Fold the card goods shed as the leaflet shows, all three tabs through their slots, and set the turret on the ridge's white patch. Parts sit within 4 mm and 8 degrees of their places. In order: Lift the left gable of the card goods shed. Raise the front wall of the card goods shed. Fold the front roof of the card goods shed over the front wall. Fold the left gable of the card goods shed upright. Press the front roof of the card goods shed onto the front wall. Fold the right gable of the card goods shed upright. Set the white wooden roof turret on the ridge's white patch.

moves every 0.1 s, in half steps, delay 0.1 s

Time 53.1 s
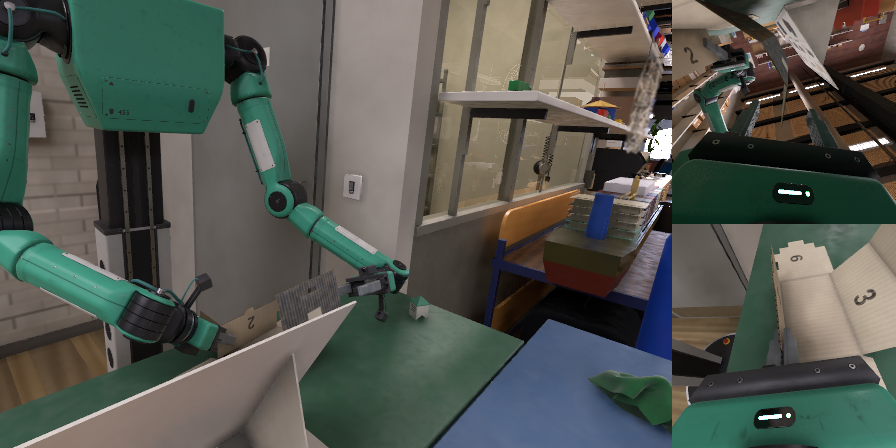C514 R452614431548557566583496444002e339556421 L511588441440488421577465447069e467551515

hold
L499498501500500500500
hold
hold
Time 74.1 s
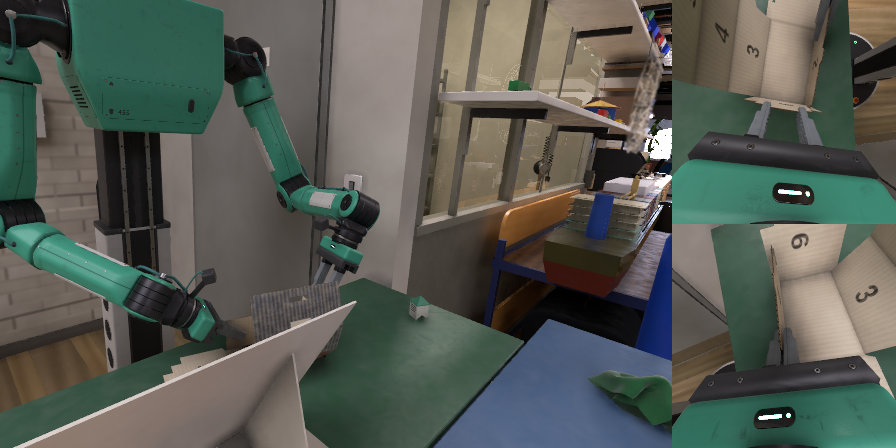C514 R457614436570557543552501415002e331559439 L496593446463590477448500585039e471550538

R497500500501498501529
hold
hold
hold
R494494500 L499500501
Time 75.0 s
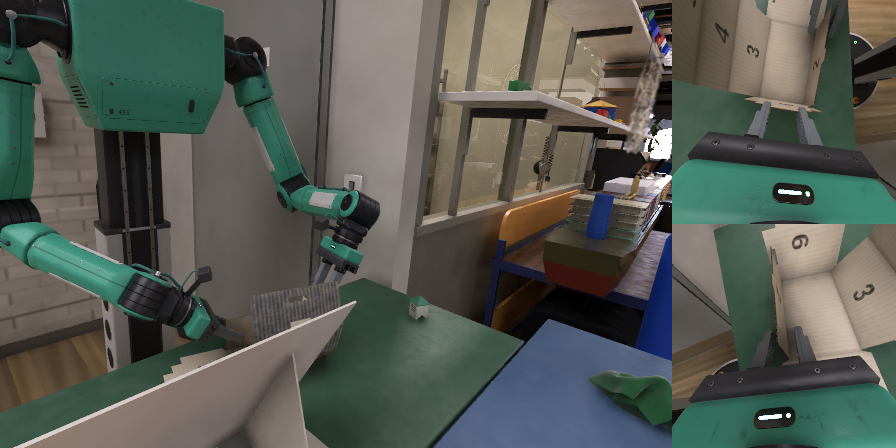C514 R454612434570556544553501415031e329558438 L496593446463590477448500585039e471550538

R495444450504494477500
R512446445505494470505
R520450443507494466500
R525452444507492466504e535500479
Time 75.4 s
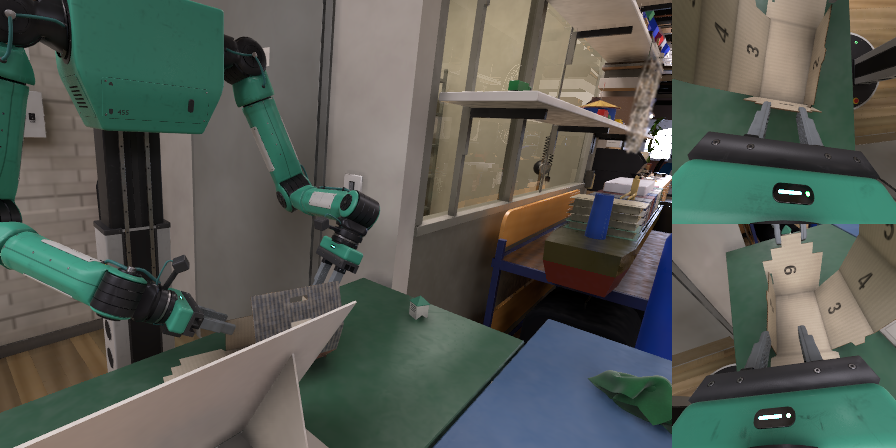C514 R452600424575545548556495417041e325557431 L496593446463590477447500585039e471550538

R526456446507494466500
R524462447507496466505
R522466444504496466500
R522468444504496466505
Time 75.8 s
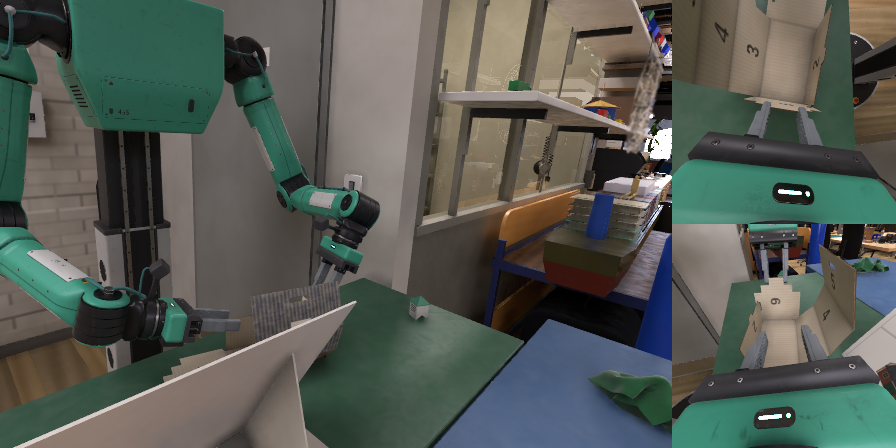C514 R458591412582522553557485419050e333557427 L496593446463590477447500585039e471550538

R522470444505498465500
R520476446505500468504
R520482448504500469500
R516488455504500475500
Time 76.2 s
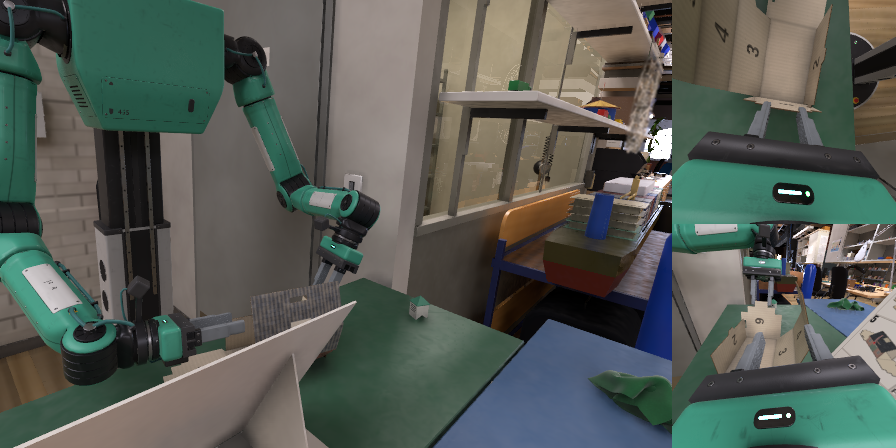C514 R463585399583499555553473419059e345556422 L496593446463590477447500585039e471550538

R511492471504500480500
R505496485502500490500
R502498496500500497500
hold
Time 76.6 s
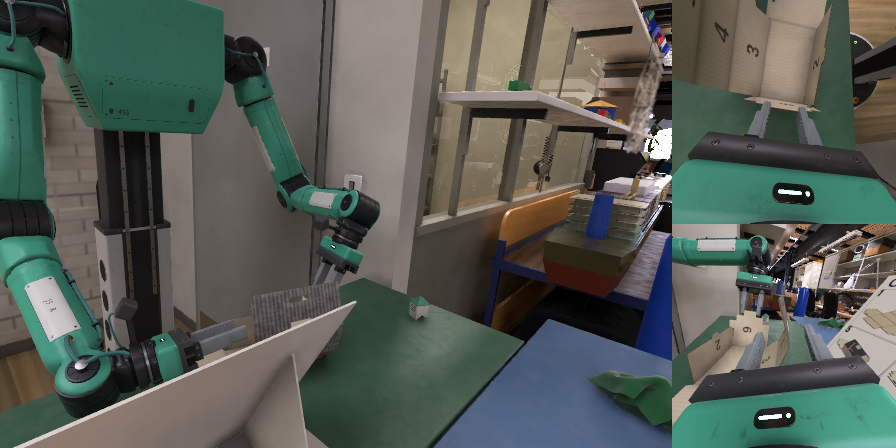C514 R465584392582485555549468419059e354554417 L496593446463590477448500585039e471550538

hold
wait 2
R505498506499500499497
R515496510497500497487
R526494519497498497500
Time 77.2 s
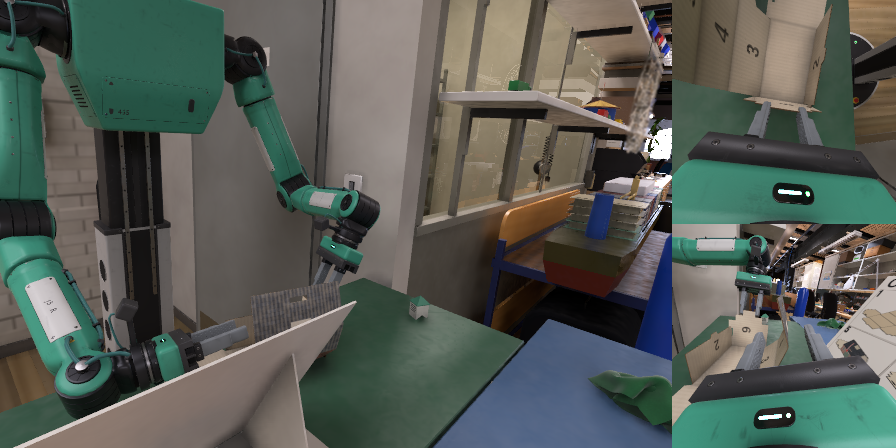C514 R466583392582485555549467419058e355554417 L496593446463590477447500585039e471550538

R533492524499498499489e531498510
R535492525499500499500e529498514
R530492524499500499495
R522492518
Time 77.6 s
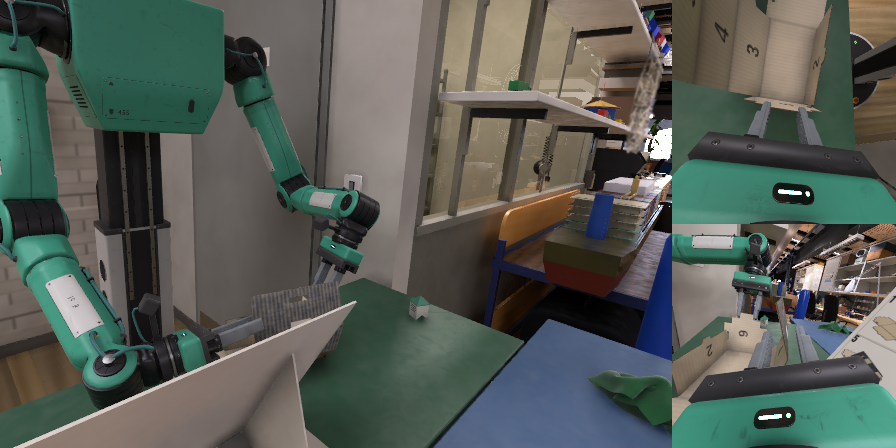C514 R473582397581485556549465420035e360554419 L496593446463590477448500585039e471550538

R515494513
hold
hold
R497500500500500500470
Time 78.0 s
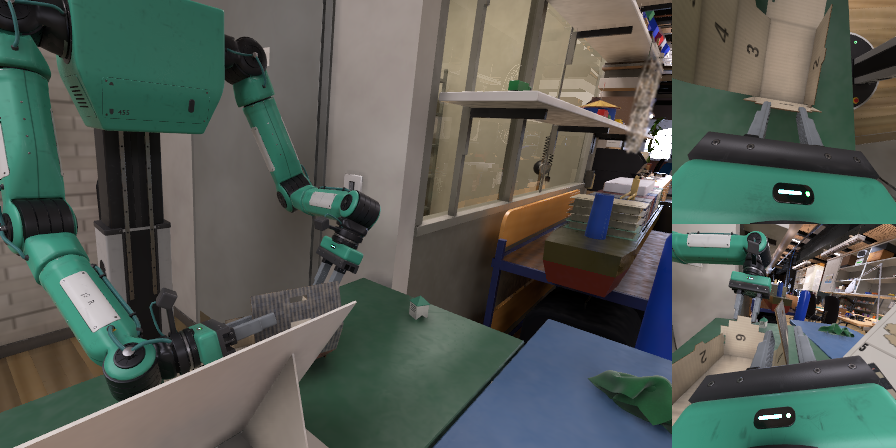C514 R477581399581484556549465420030e363553420 L496593446463590477448500585039e471550538

hold
hold
hold
hold
R494496505496500498500
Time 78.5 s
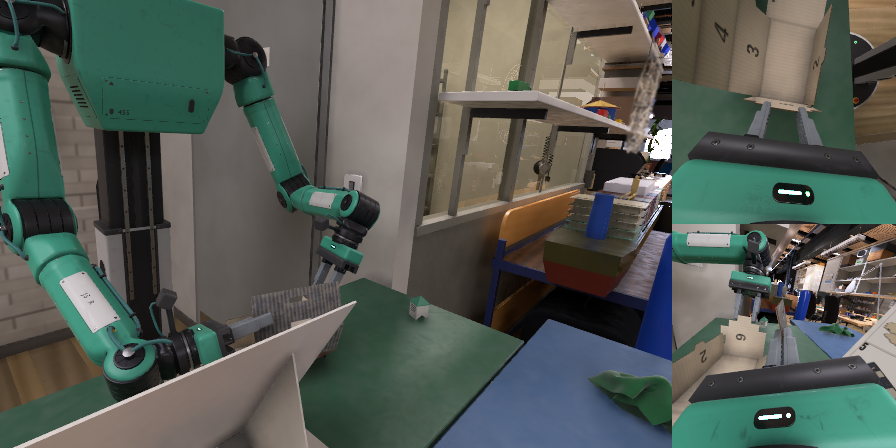C514 R477582399581484556549465420002e363553420 L496593446463590477447500585039e471550538

R491494511490500495500
R485492522482500489500
R481490529475500485500
R478490535474500484500
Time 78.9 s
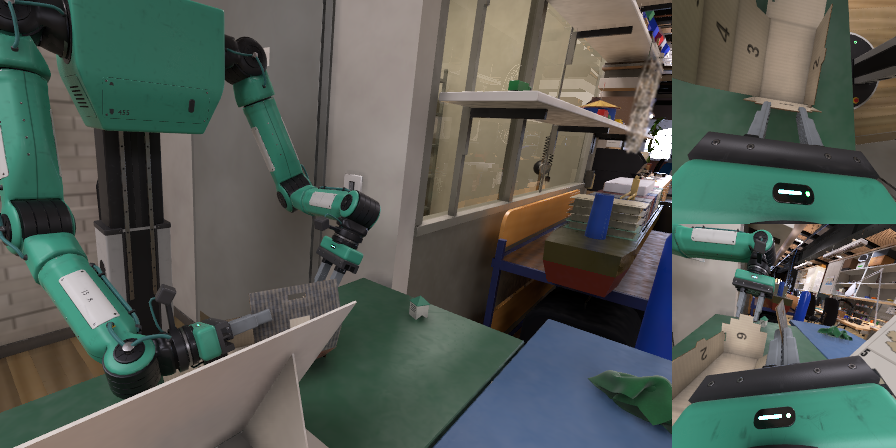C514 R476581402581485557547457423002e360554421 L496593446463590477448500585039e471550538

R476492536472500482500
R476496536469500482500
R478498535471500483500
R479500533472500482500e482506525
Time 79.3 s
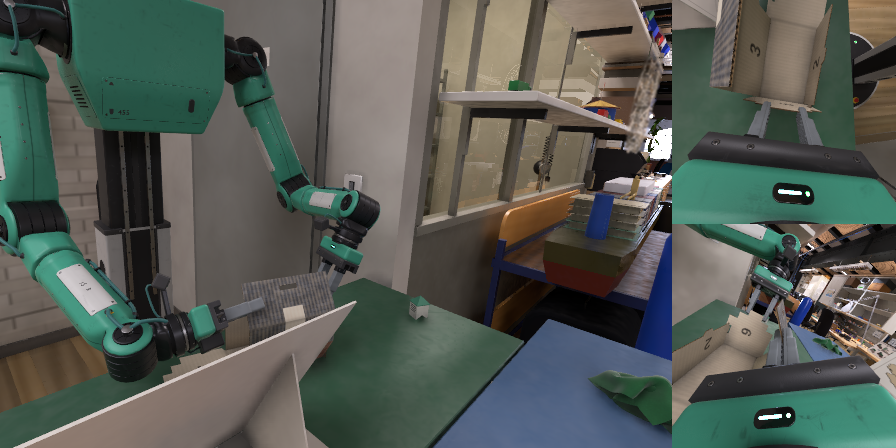C514 R471580409579488560540436434002e354556426 L496593446463590477448500585039e471550538

R478504532471500481500e485506525
R479504530471500481500e484504521
R481506532472500482500e484502518
R481508529471500483500e485502516
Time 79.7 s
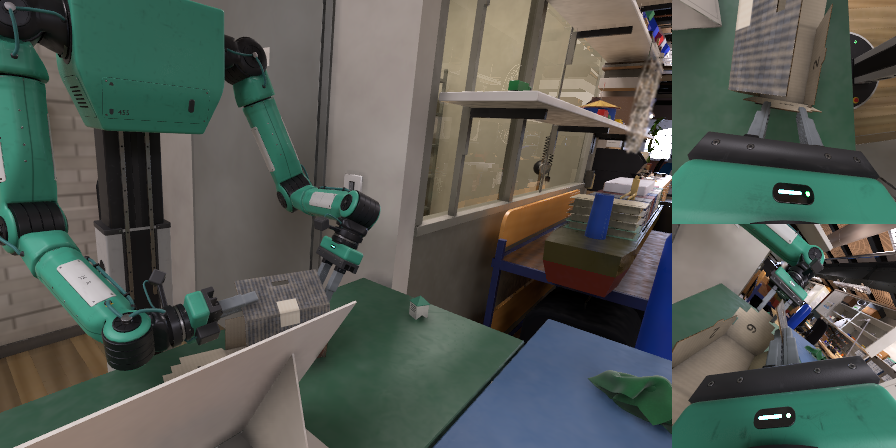C514 R467581416578490562530419450002e349558432 L496593446463590477448500585039e471550538

R482510528469500482500
R484512526471500481500
R482512525471500481500
R484512523472500482500
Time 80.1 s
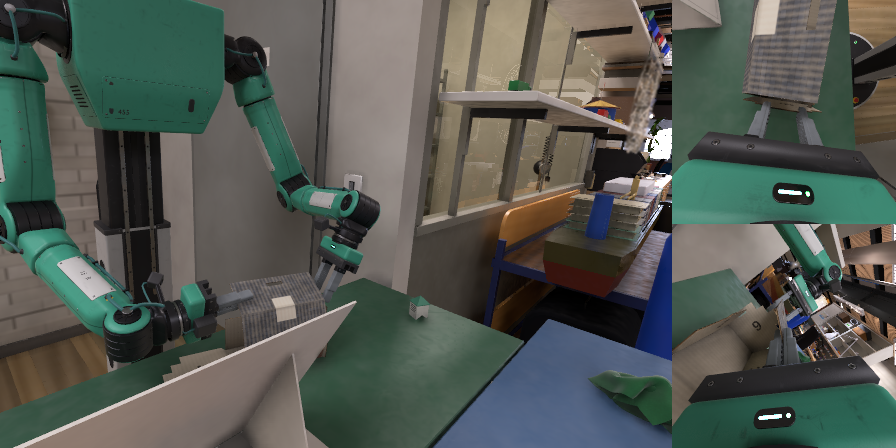C514 R463583422577494564518406470002e345558435 L496593446463590477448500585039e471550538

R485514522472500482500
R487516521471500481500
R488516517471500481500
R490516515471500481500
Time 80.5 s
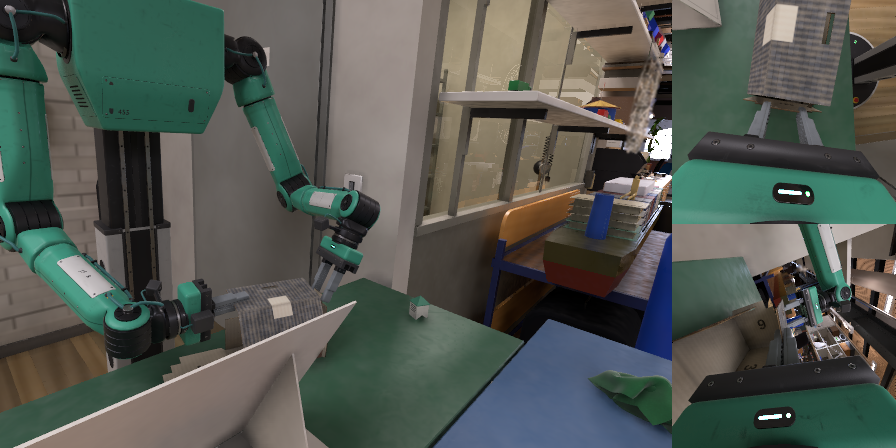C514 R460587427576498565505401491002e342559438 L496593446463590477448500585039e471550538

R490516515471500481500
R491516514471500481500e498502513
R493516510471500481500e500502511
R494516508472500482500e500500506
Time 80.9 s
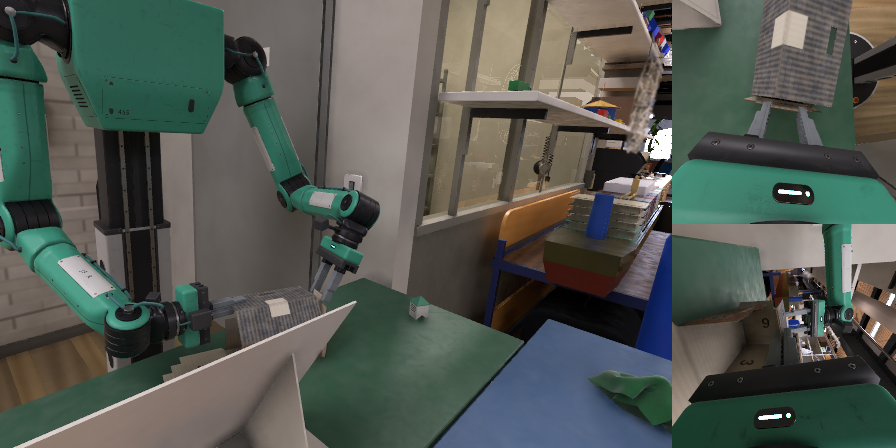C514 R458591430576502565491401513002e341559440 L496593446463590477448500585039e471550538

R496514507475500485500e500500506
R497510506481500488500
R497506503488500490500
hold
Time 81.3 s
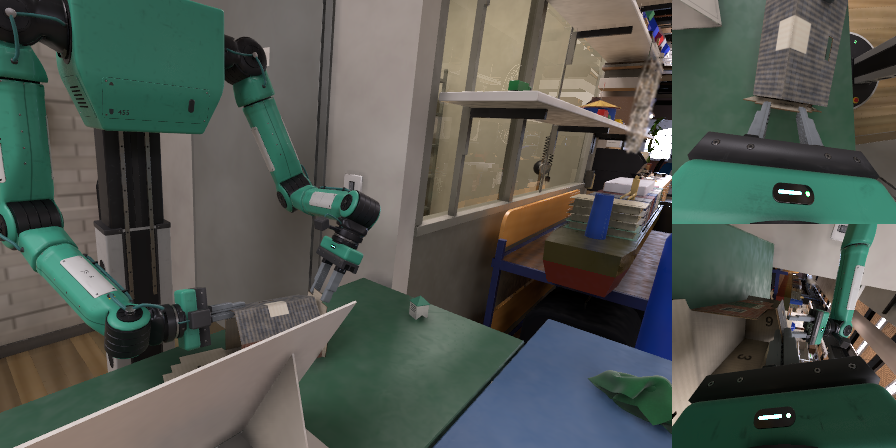C514 R458594431577505564481407531002e340559442 L496593446463590477448500585039e471550538

hold
hold
R499498501499500499500
hold
hold
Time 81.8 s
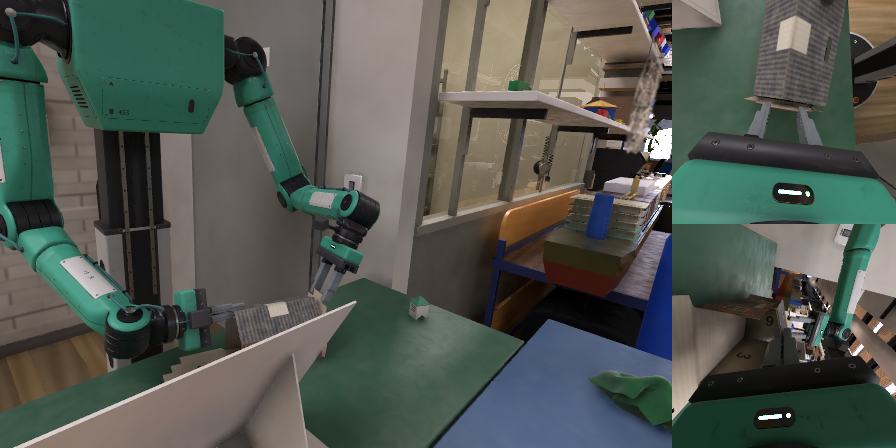C514 R458595431577506564479408534002e340559442 L496593446463590477448500585039e471550538

R497500503497500497500
R497502503492500494500 L496498498500498497500
R496502504489500491500 L494498497502498496500
R496502504489500491500 L494500497502498496500
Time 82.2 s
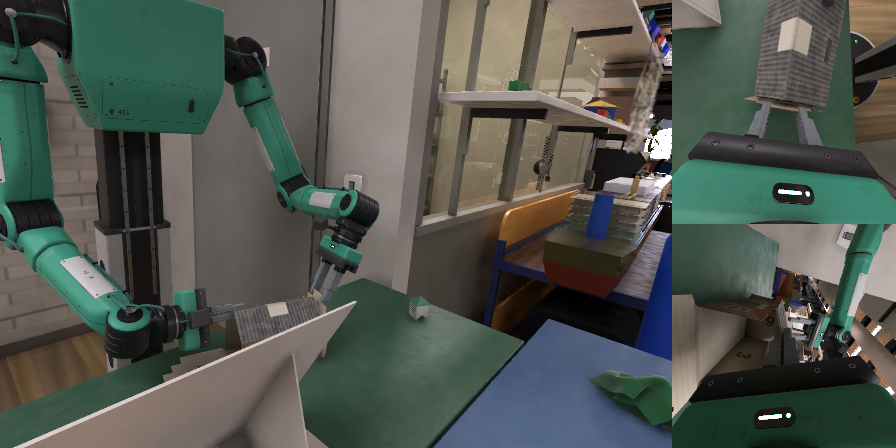C514 R458595431577507564477410537002e340559442 L496593446464591478448500585039e471550538

R497502506490500493500 L496500498
R497502503492500494500 L496500498501498499500
R499502501495500494500
R499502501495502494500
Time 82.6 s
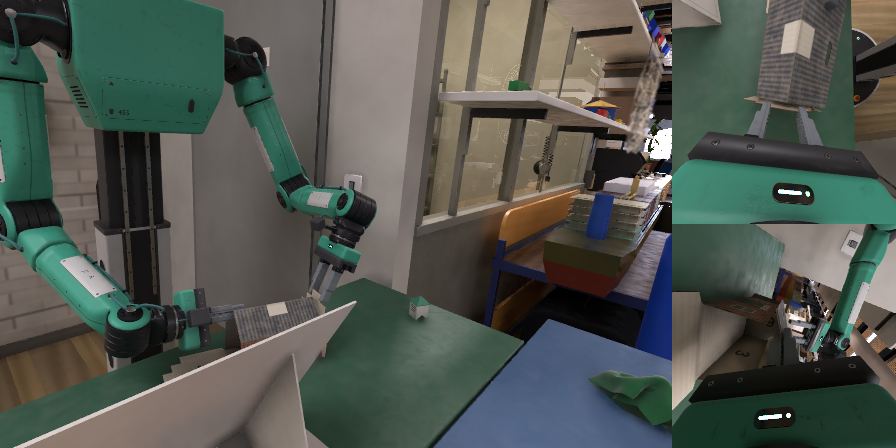C514 R457596432577508563474414543002e339559442 L495593445466591479448500585039e471550538

R499502501495502494500
R499502501495500494500
R499500501495500494500
R499500501495502494500
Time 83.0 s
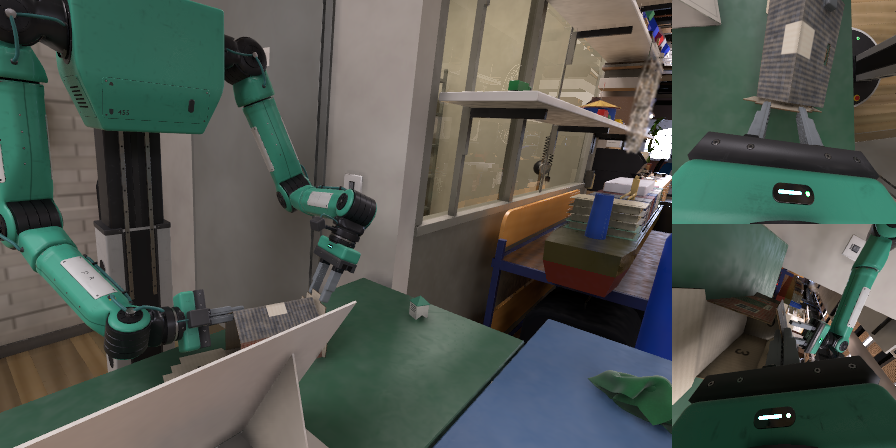C514 R457597432577508563471416546002e339559442 L495593445466591479447500585039e471550538

R499500501496502496500
R499500501496500496500
R500502500496500496500
R500502500496502496500
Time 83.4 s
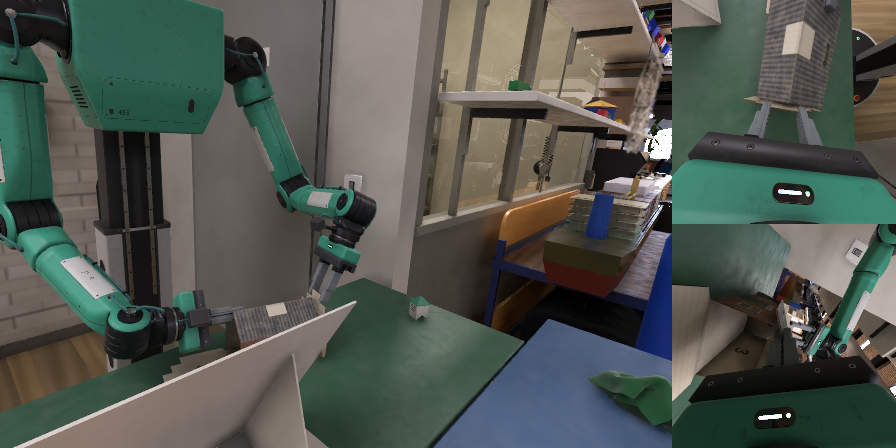C514 R457598432577509563469419549002e339559443 L495593445466591479447500585039e471550538

R500500500496502496500
R500500500
R501502499
L497500500500500500500
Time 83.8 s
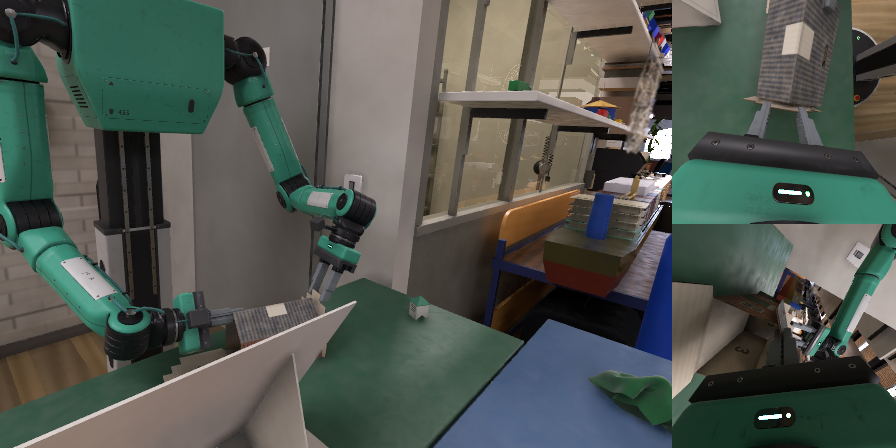C514 R457598432578509562468420551002e339559442 L495593445466592479447500585039e471550538

R503500497
R503500497
R502500496501502499500
hold
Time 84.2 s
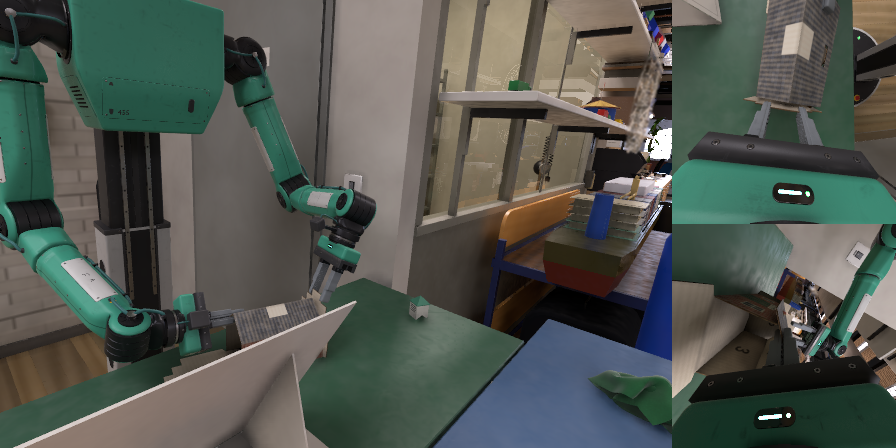C514 R457599432577509563468420551002e340559442 L495593445466592479447500585039e471550538

R500500500500502500500
R500500500
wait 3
R500500497503502500500
hold
R502502496501502501500
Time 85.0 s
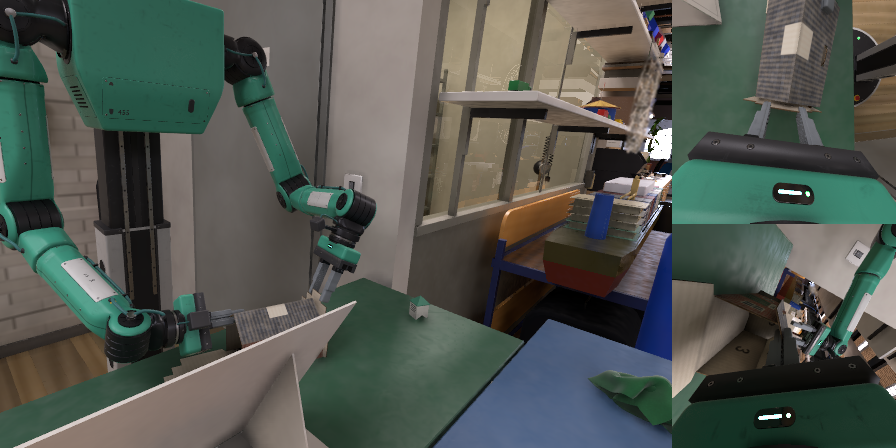C514 R458599431578508563468420550002e340559442 L495593445466592479447500585039e471550538

hold
hold
R500502497503502500500 L497500503
hold
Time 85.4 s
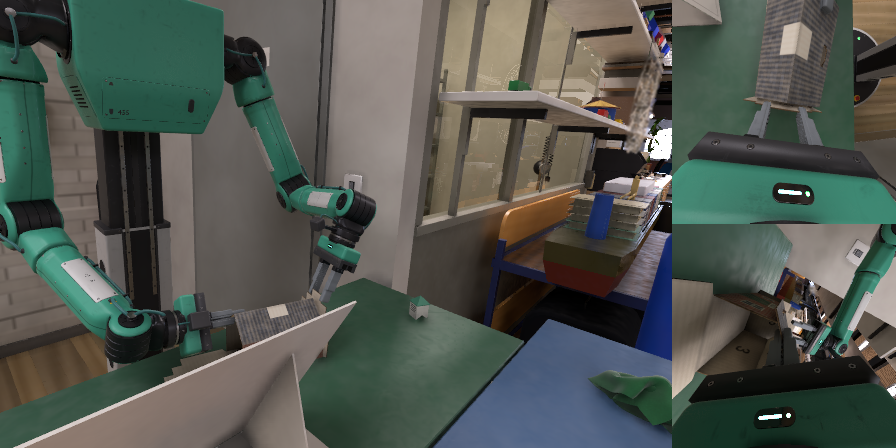C514 R458598431577508563468419550002e341559441 L495593445466592479447500585039e471550538

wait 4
R499502499503502503500
hold
R499502501504502502500
R499504501506502503500
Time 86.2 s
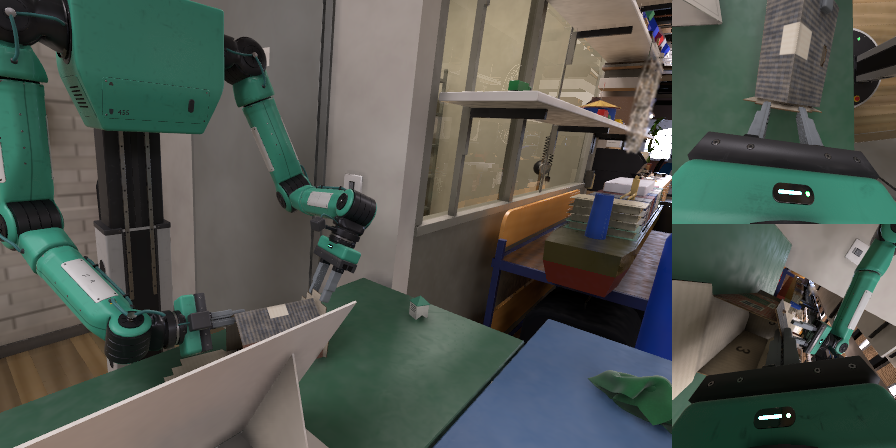C514 R458598431577508563469419549002e341559441 L495593445466592479447500585039e471550538

hold
hold
R500502500503502503517
hold
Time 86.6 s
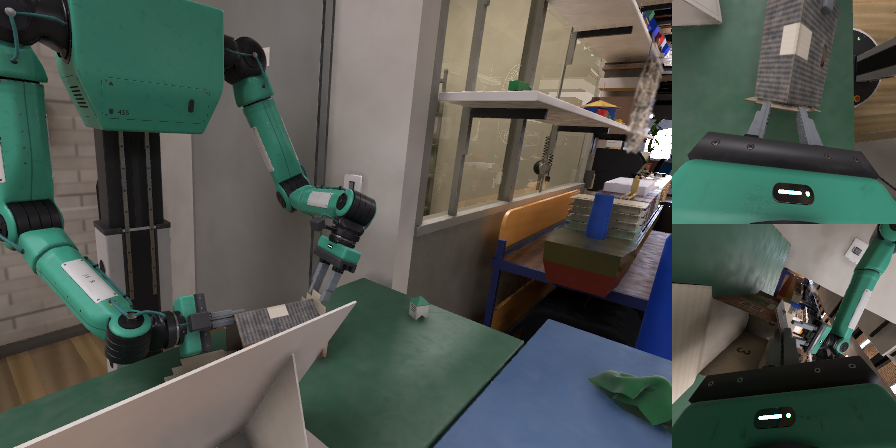C514 R458599431577508563469418548002e341559441 L495593445466592479447500585039e471550538

R499500501
hold
hold
hold
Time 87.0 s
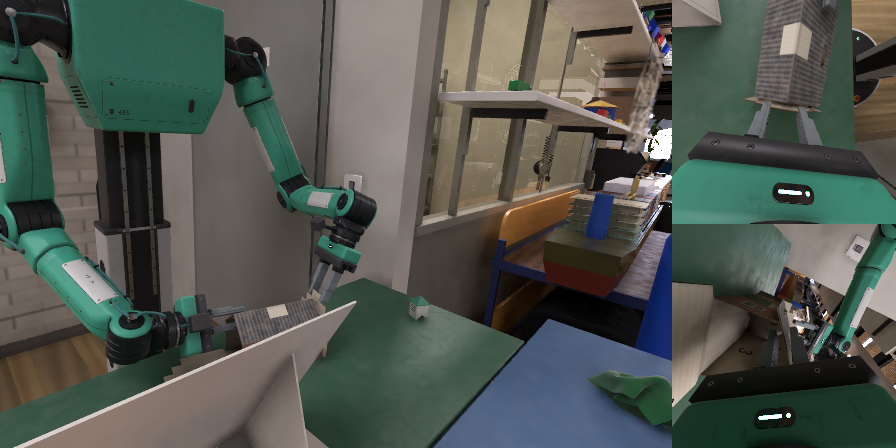C514 R458599431577508563471417547019e341559441 L495593445466591479447500585039e471550538

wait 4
R502494493
R506488486
R508490485
R506494486
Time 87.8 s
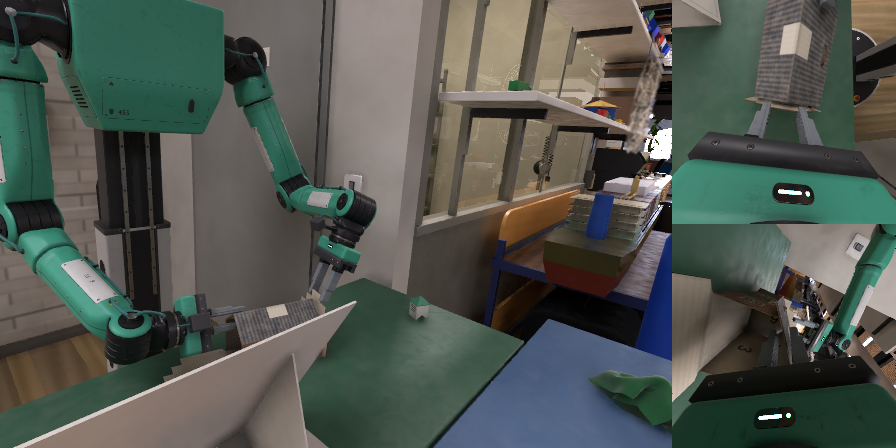C514 R459598430578508563471417547019e341559440 L495593445465591479447500585039e471550538

R505498490
R502502496
R499502499
R500504497
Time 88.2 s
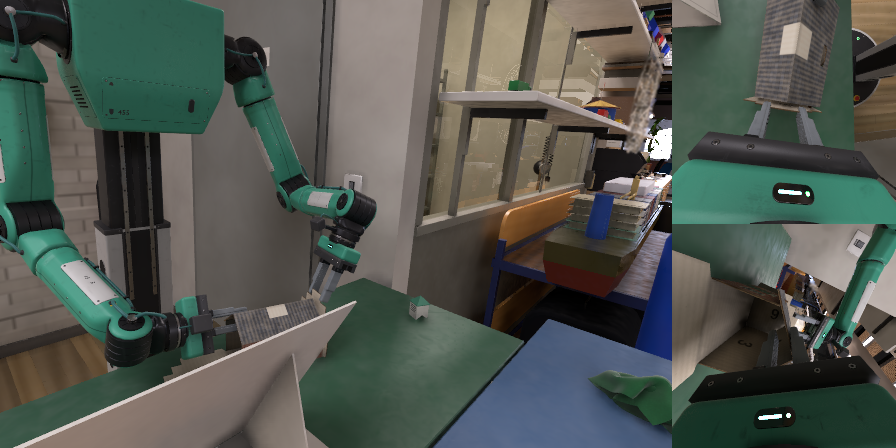C514 R460598427577508563471417547019e343559438 L495593445466591479447500585039e471550538

hold
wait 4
R500504497
hold
R502506496
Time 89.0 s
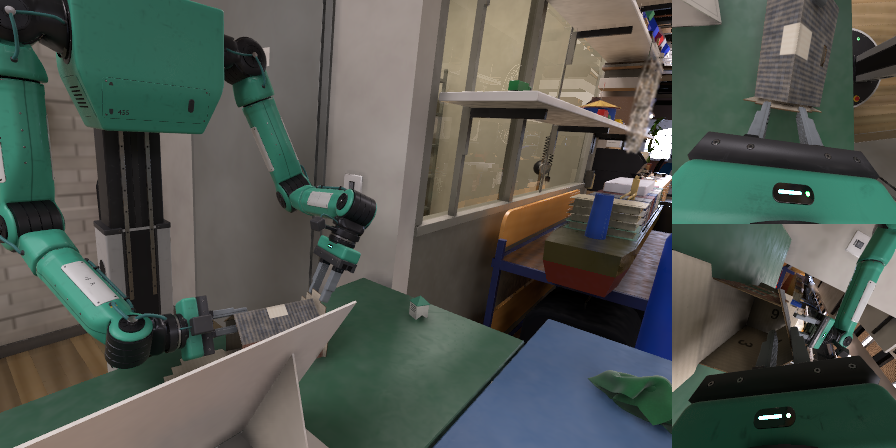C514 R460598427577508563470417547020e344559438 L495593445466591479447500585039e471550538

hold
R502506496
hold
hold
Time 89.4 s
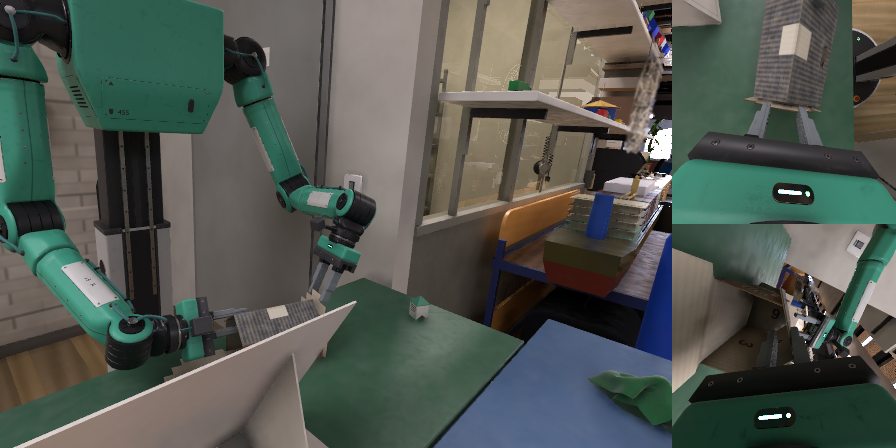C514 R461598427577508563470417547021e344559437 L495593445466592479447500585039e471550538

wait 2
R499504499 L496500498500502497500
R499502499 L493498498502502496500
R497502500 L492498497503502494500
R497500500 L490498495503502492500
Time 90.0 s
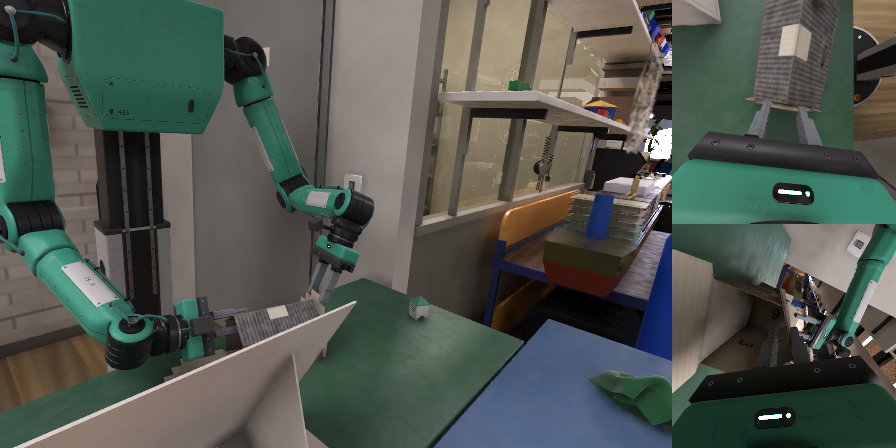C514 R461598427577508563470417547020e344559438 L495593445468592480447500585039e471550538

L490498495503502492500
L490498495504502493500
L492498497503502494500
L492500497
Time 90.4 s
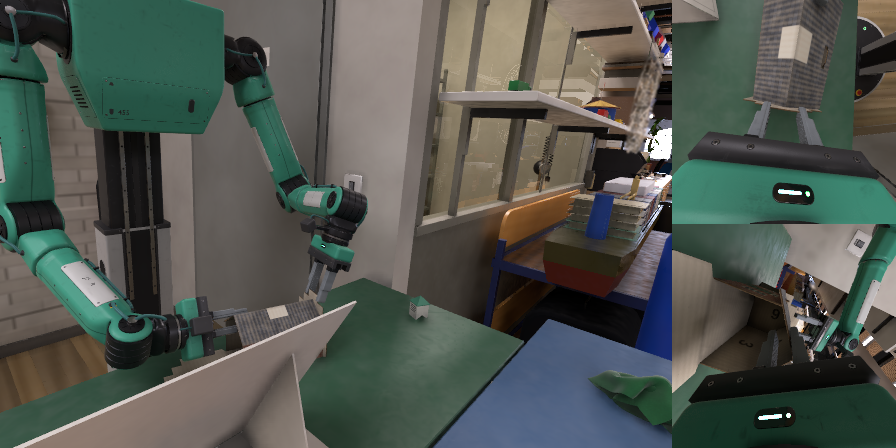C514 R460598427577508563471417547019e343559438 L494593444473595483447500585039e471550537

L492500497500500497500
hold
hold
L496500498500502500500
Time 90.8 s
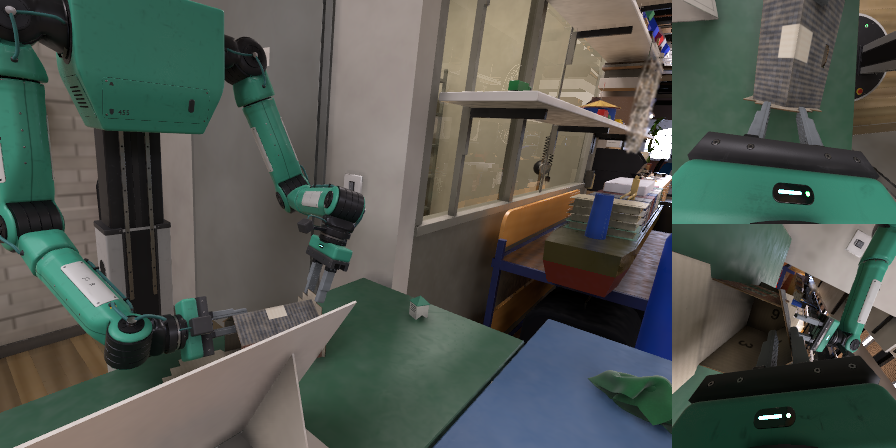C514 R460598427577508563470417547019e343559438 L493593444474595484447500585039e470550537

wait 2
R497496506500500500503e503500509
R495494510500500500509
R494492511
R491496508497502500500
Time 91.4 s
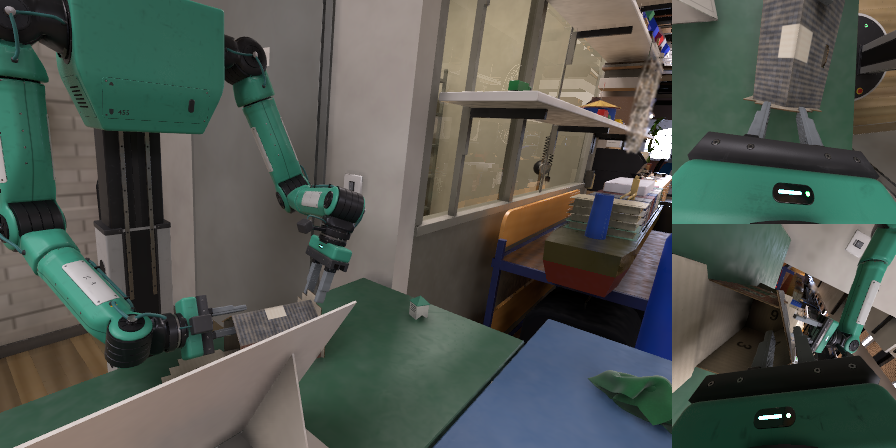C514 R460598428577508563470417547028e343559439 L493593444474595484447500585039e470550537

R487496501493502501500
R485496492486502502503
R478496485477504505500
R471496481469506507504
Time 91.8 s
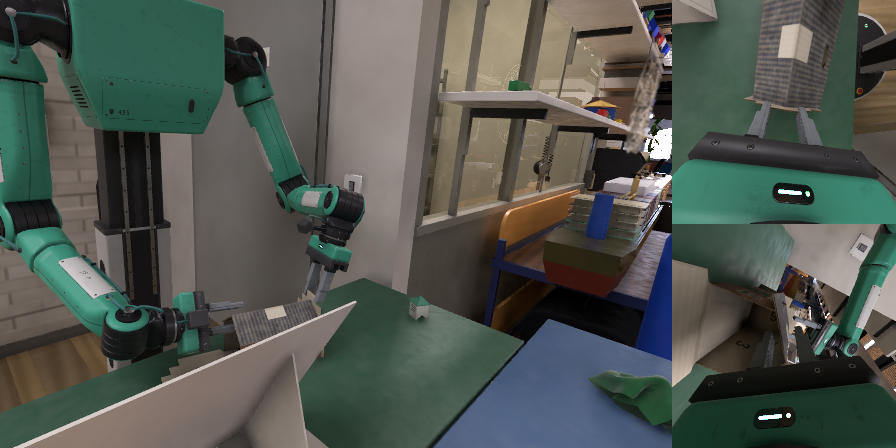C514 R458597428578511562472418550031e339559440 L493593444474595484447500585039e470550537

R472494479466506507500
R474492481463504507504
R477492481463502507500e465496495
R477496481464498509506e472494491
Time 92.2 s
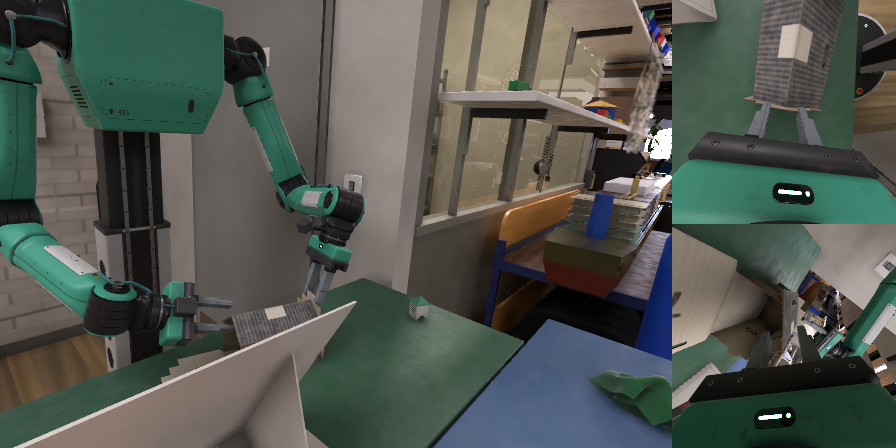C514 R453596424579531552479434572039e329558439 L493593444474595484447500585039e470550537

R477498481466494510500e477494478
R475498479466492513506e478494471
R475498479466490513500e481496471
R477498478466490510506
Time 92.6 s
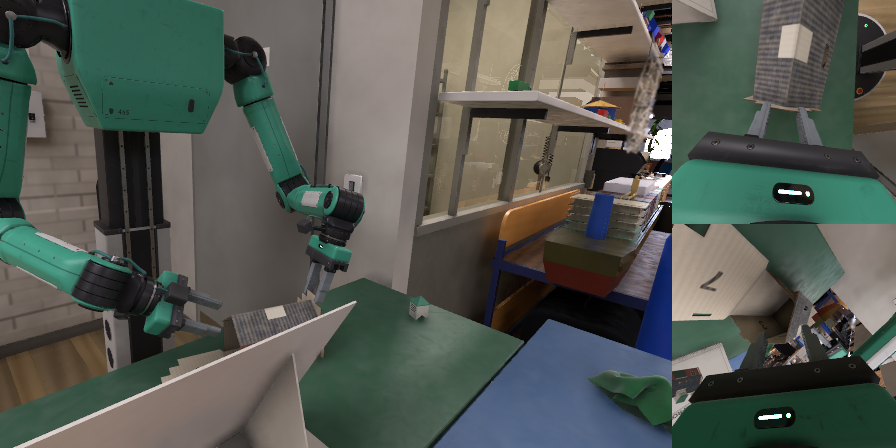C514 R448595419574550544481453586051e323557436 L493593444474595484447500585039e470550537

R477498478466490510500
R477500478466490513503
R475506479470486515500
R475516479471484516500
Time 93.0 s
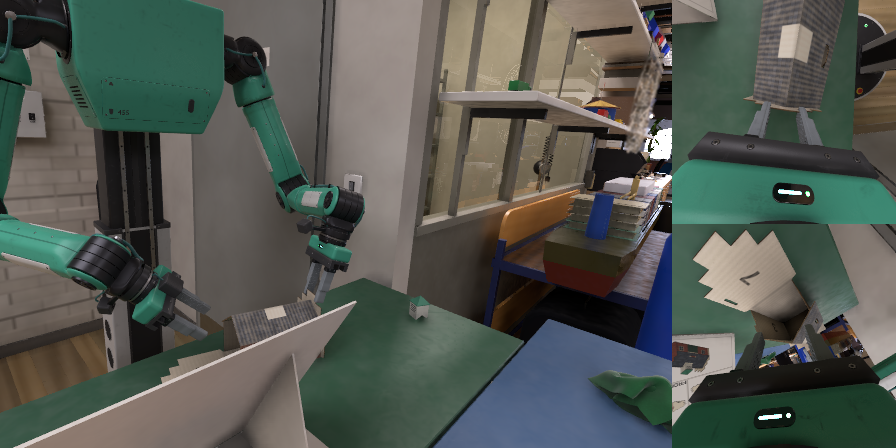C514 R443596414566567534477475594060e319556430 L493593443474595484447500585039e470550537

R477526481475480518500
R475534479478478520500
R475536479478478520500e518494464
R477536478478476520500e518494467
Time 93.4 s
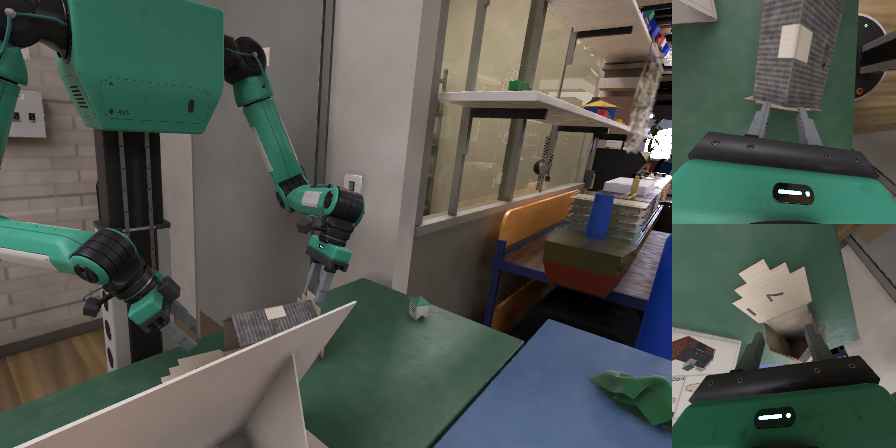C514 R438601410552581528466490593060e319554422 L493593443474595484447500585039e470550537

R475534479478476520500
R475532479480478519500
R482526484484484515500
R488518490490490512500
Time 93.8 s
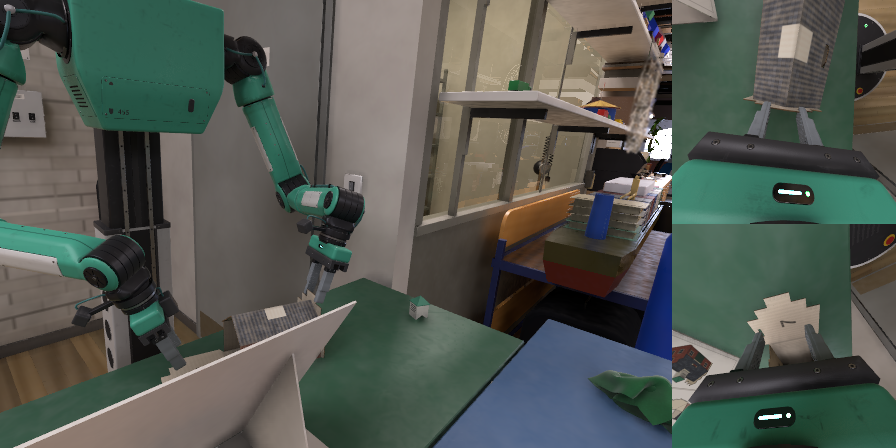C514 R433609405535591521451499587060e322553415 L493593443474595484447500585039e470550537

R493506496494494505500
hold
R499498501
hold
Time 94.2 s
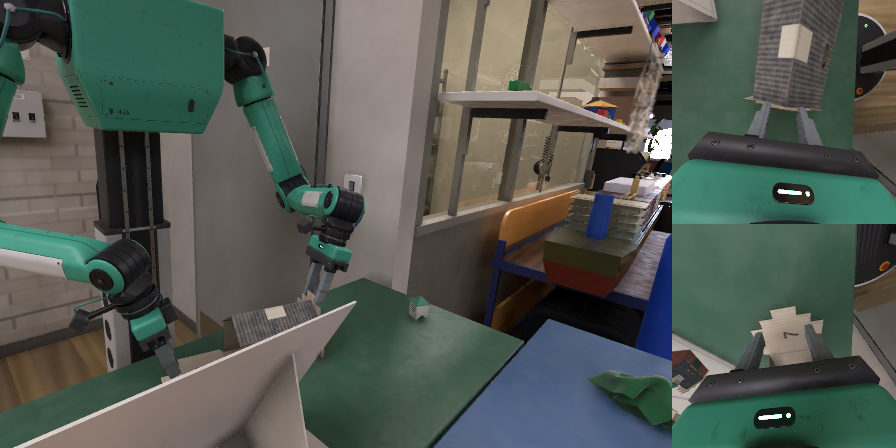C514 R431611403529594518446500584060e324552412 L493593443474595484447500585039e470550537

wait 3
R500500503
hold
hold
R499498501
hold
hold
R496506501
